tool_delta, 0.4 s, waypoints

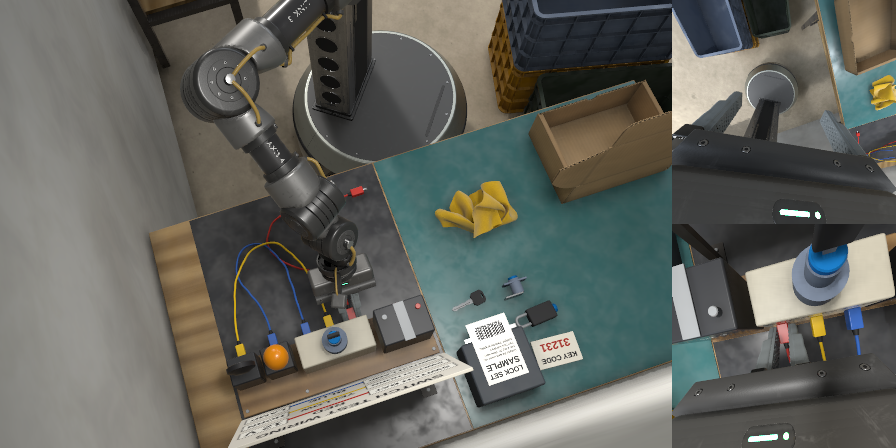R -26 1241 259, 15 88 -45, -95 0 -30, 14. L 404 929 906, 0 100 0, -34 0 -94, 110. Base. Camera 1301, -4 94 33, 100 4 0

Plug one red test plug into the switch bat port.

R498498500500500500518 L500499500 B500500500
